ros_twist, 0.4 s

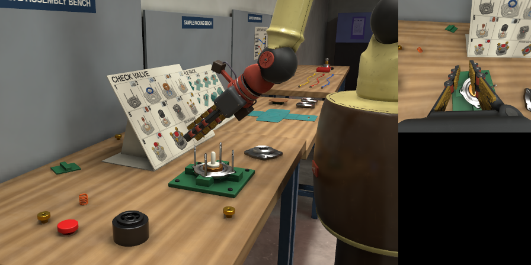R 512 43 142, 67 -37 -65, -39 -91 13, 24. Base. Camera 424 967 390, 8 -96 -26, -100 -8 0

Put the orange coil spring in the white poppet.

twist: {linear: {x: 0.208, y: 0.131, z: -0.023}, angular: {x: -0.04, y: 0.01, z: -0.11}}
gripper: {position: 0.038}
cmd_vel: {linear: {x: 0.000, y: 0.000}, angular: {z: 0.000}}
